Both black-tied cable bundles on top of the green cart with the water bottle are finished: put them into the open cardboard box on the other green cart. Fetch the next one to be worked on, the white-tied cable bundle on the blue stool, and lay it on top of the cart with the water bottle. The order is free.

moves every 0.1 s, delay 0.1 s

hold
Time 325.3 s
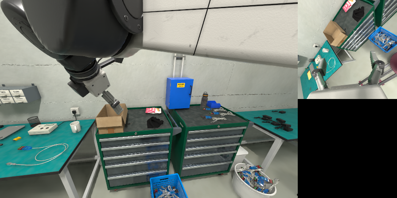C519 R459531334491575565582543463126e573501227 E493520

E495503
E485508
E478512
E481510
hold
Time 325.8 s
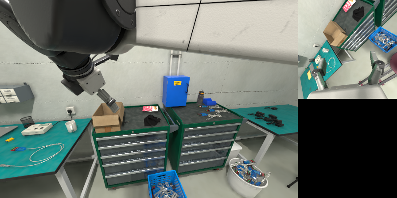C520 R454531332488575565584543466126e573500231 E490521

hold
hold
hold
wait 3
B500497500
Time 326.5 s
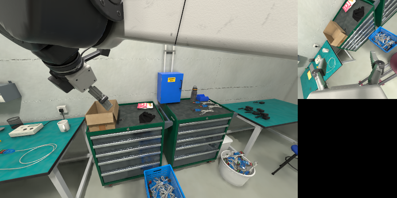C522 R450530331485575564585543470126e573500234 E488523

B500492500
B500486500
B500480500
B500475500
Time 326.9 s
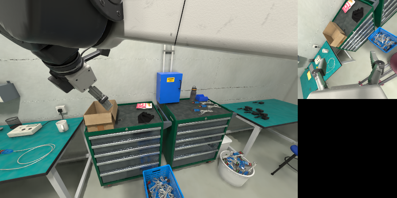C522 R450530331485575564585543470126e572500233 E488523

B500469500
B500464500
B500459500
B500454501
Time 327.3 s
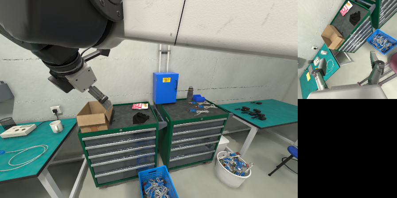C522 R450530331485575564585543470126e571500233 E488523

B500450501
B500445500
B500441500
B500438500
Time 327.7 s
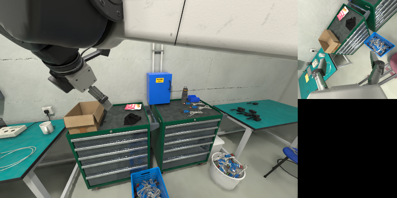C522 R450530331486575564585543470126e570500233 E488523

B500435500
B500432500
B499429501
B499427501
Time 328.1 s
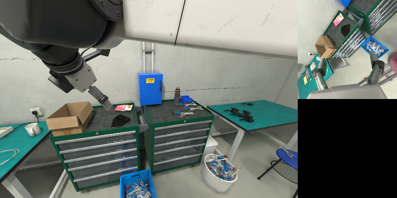C522 R450530331485575564585543470126e569500233 E488523

B500425500
B500424500
B500423500
B500423501
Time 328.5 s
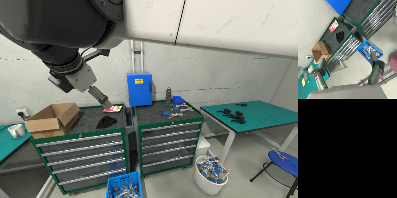C522 R450530331485575564585543470126e569500233 E488523

B500423501
B499424501
B499425500
B500427500
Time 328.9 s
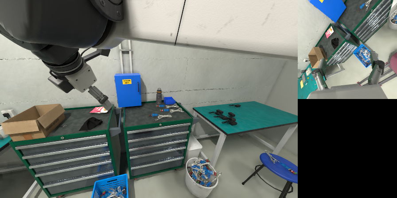C522 R450530331485575564585543470126e569500233 E488523

B500429500
B499431500
B500433500
B500436501
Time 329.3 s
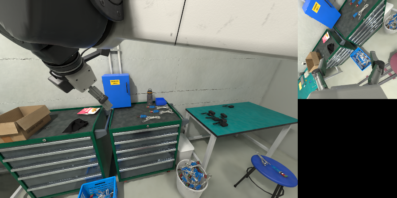C522 R450530331485575564585543470126e569500233 E488523

B499440501
B499444500
B500448500
B500452500
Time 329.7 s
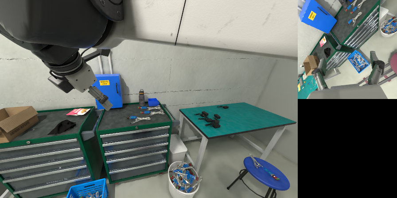C522 R450530331485575564585543470126e570500233 E488523

B500457500
B500462500
B500467500
B499473500
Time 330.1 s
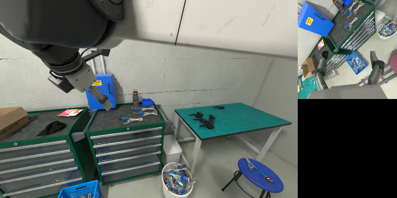C522 R450530331485575564585543470126e571500233 E488523

B499479500
B500484501
B501490501
B500495500
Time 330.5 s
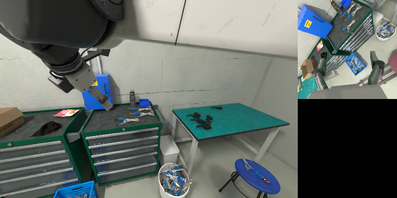C522 R450530331485575564585543470126e572500233 E488523

hold
hold
hold
hold
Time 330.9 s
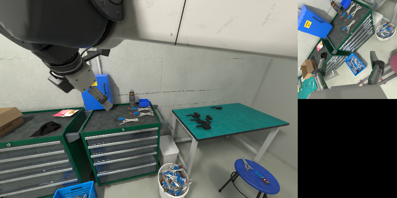C522 R450530331485575564585543470126e573500233 E488523

hold
hold
hold
R502503506499504505460
R504506513497507509460
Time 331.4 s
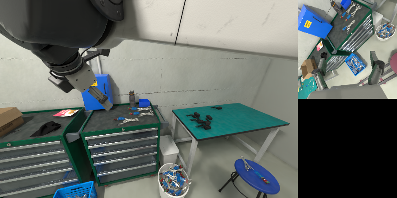C522 R450530331485575564585543470126e573500234 E488523

R507510522495512515460
R509513528493515519460
R511517534491520524460
R512519539488523527460
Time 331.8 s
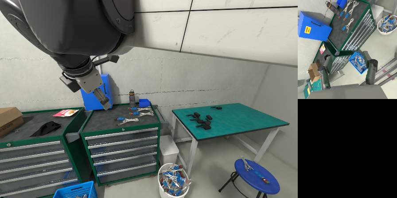C522 R452533336482576563575552459090e572500231 E488523

R513521543486525529470
R514521545485527530500
R515522546484528530500
R515522547483528529500
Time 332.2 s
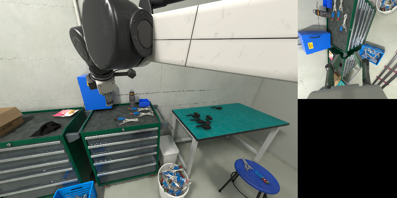C522 R456540350474578557541563434045e567499228 E488523

R515522547481528528500
R515522547480529527500
R516522547479529526500
R516523547478529525500
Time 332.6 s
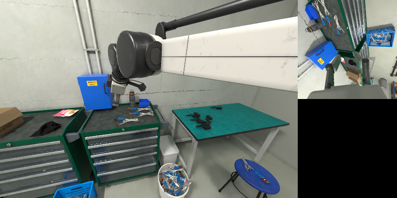C522 R461547365465579551496553415045e559498230 E488523

R515523547478529524500
R515523547477530523500
R515523547476530521500
R515522548475530520500
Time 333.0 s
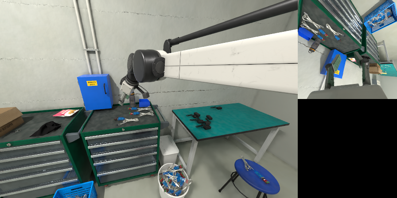C522 R466555380459580544456524414045e550496239 E488523

R515523548474530519500
R515523547473530518500
R516523547473531516500
R516523547473531515500
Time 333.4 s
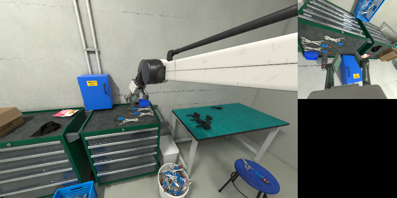C522 R471562396454581535427487433045e543496255 E488523

R516523547472531514500
R516523548472531513500
R516523548471532512500
R516523548471532510500
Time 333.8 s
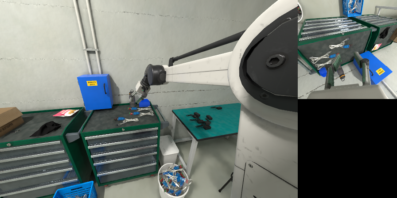C522 R477570412450583526414458471045e539499273 E488523

R516524548471532509500
R516524548471532507500
R516524548471533506500
R516523548471533505500
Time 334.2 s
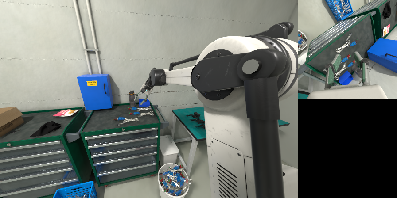C522 R482578427449584516418446518045e537506293 E488523

R516524548471533504500
R515525547471533503500
R515528546472534501500
R515530545472534500500
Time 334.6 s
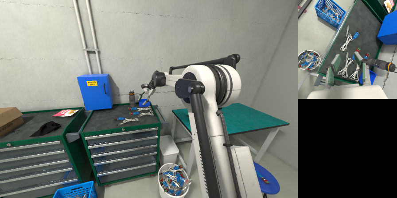C522 R487585443449585507436456563045e537518313 E488523

R514533543472534498500
R514536541473533498500
R513539537476530497500
R511541533481524497500
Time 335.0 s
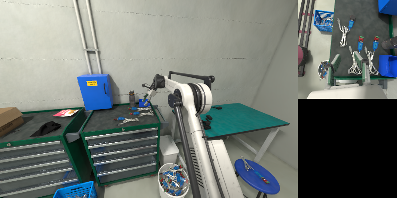C522 R492596458450587498466483593045e537535331 E488523

R510543530488516498500
R509544527
R508541523
R506538518
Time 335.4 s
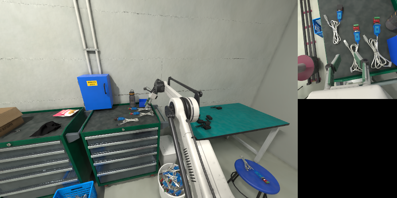C522 R496610468452587494487500599045e537553344 E488523

R504531514
R503525510
R502516507
hold
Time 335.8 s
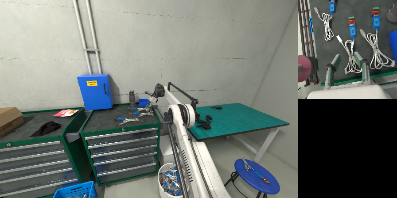C522 R497621473451587494488500599045e538563349 E488523

hold
hold
hold
R499501500
R498503501
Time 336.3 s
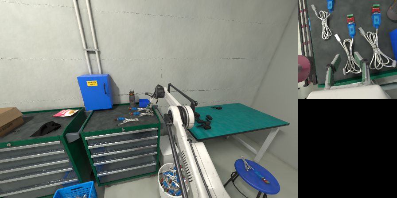C522 R498623474451587494488500599045e538565350 E488523

R497505502
R497506503500500499500
R497506503
R497506503
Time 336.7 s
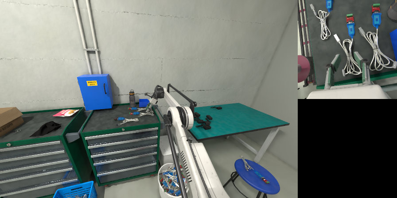C522 R497624475452587494488500599045e537566351 E488523

R497506504
R498506503
R499506502
R499507501
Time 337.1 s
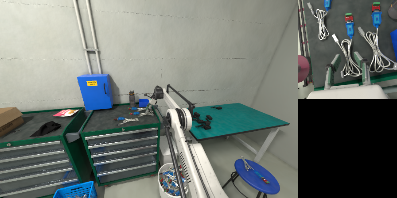C522 R496626476452588494488500599045e537569352 E488523

R500507500
R500508500
R500507500
R500508500
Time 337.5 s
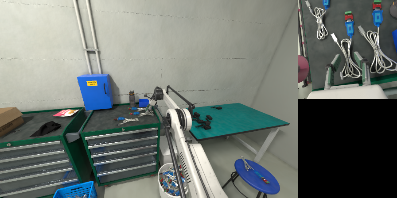C522 R496629476452588494488500599045e537570352 E488523

R500508500
R500507500
R500507500
R500507500
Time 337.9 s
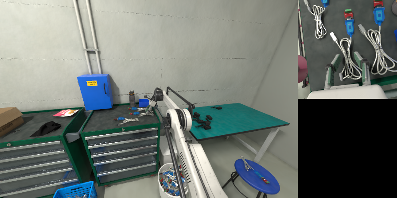C522 R496631476452588494488500599045e537570352 E488523

R500508500
R500508500
R500508500
R500508500
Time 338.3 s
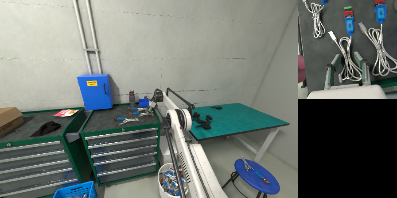C522 R496634476452588494488500599045e537571352 E488523

R500507500500500500488
R500500500
hold
hold
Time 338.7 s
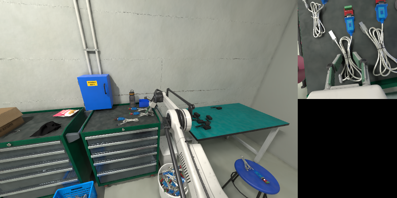C522 R496634476452588494488500599034e537571352 E488523

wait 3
R500500500500500500490
R500500500500500500490
R500500500500500500467
hold
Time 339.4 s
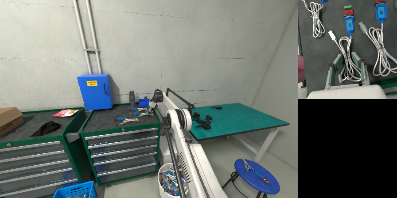C522 R496634476452588494488500599025e537571352 E488523

hold
hold
R500497500
R499488499
R498475497501500500500
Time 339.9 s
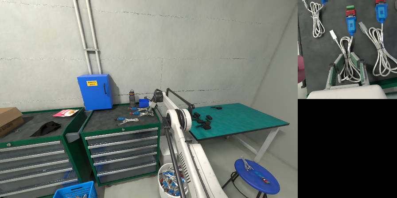C522 R496634476452588494488500599021e537571352 E488523

R497462494504500502500
R495453490507500503500
R493449486510500504500
R491449483511500503500
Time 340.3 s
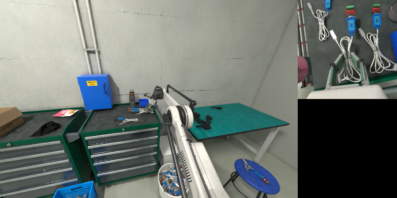C522 R495624474451587497488497599021e537562349 E488523

R491454482511500502500
R491461483510500502500
R492469485509500501500
R494477488507500501500
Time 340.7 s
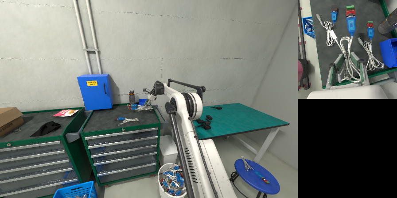C522 R492609469449586508488484598021e537542337 E488523

R496486493
hold
hold
hold
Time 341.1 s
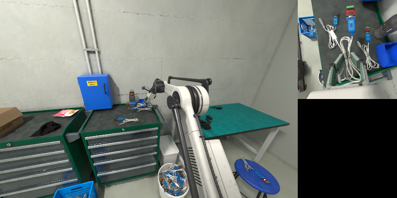C522 R490603466449585513489478597021e536535332 E488523

hold
R500497500e500497500
R500490499e500490500
R500481499e500482500
R500472499e500476500
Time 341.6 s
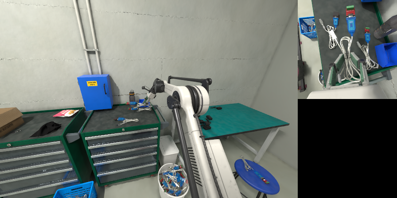C522 R490602466449585513489478597021e537536331 E488523

R500470500e500474500
R500470500e500474500
R500474500e500475501
R500475500e500475501
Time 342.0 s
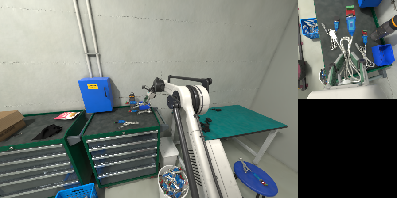C522 R490601466449585513489478597021e537536331 E488523

R500475500e500475501
R500476500e500475501
R500476500e500475501
R500480500e500476501
